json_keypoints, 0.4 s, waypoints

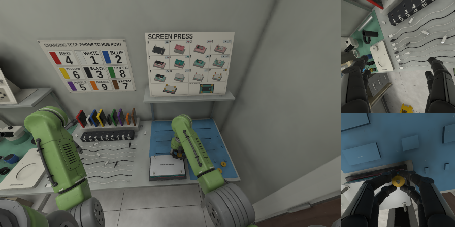R 485 -32 69, 0 0 -100, -10 -100 0, 3, tips 19 -9 147, 18 10 146, -18 11 146, -18 -11 146. L 417 505 223, 19 47 -86, -26 -82 -50, 126, tips 18 74 147, 18 -74 146, -18 -74 146, -18 74 147. Base. Camera 116 4 718, 74 3 -68, 4 -100 0
{"right": {"points": [484.9, -31.8, 188.6, 485.9, -20.2, 68.6, 483.6, -43.4, 68.6], "thumb": [18.7, -9.4, 146.6], "index": [18.4, 9.9, 145.9], "middle": [-18.4, 10.8, 145.6], "ring": [-18.4, -11.1, 145.6]}, "left": {"points": [393.9, 448.9, 326.8, 398.3, 444.8, 186.5, 435.9, 565.2, 260.1], "thumb": [18.4, 74.1, 146.6], "index": [18.4, -73.9, 146.4], "middle": [-18.4, -74.3, 146.5], "ring": [-18.4, 74.0, 146.6]}, "base": [0.0, 0.0, 0.000]}

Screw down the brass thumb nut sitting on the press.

{"right": {"points": [484.8, -31.9, 188.4, 486.0, -16.9, 68.4, 483.2, -47.1, 68.4], "thumb": [18.8, -13.4, 145.5], "index": [18.4, 13.1, 144.9], "middle": [-18.4, 13.9, 144.5], "ring": [-18.4, -14.2, 144.6]}, "left": {"points": [393.7, 448.8, 326.8, 398.3, 444.7, 186.4, 435.8, 565.1, 260.2], "thumb": [18.4, 74.0, 146.6], "index": [18.4, -73.7, 146.5], "middle": [-18.4, -74.1, 146.5], "ring": [-18.4, 74.1, 146.5]}, "base": [-0.1, 0.0, 0.000]}
